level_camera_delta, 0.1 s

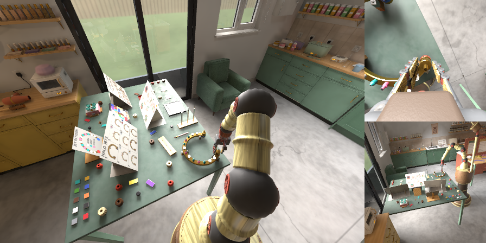R 272 877 539, 0 100 1, 100 0 -4, 43. Base. Camera 950, 0 72 70, 100 0 0

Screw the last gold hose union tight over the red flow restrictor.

R500500500500444500500 B500500500
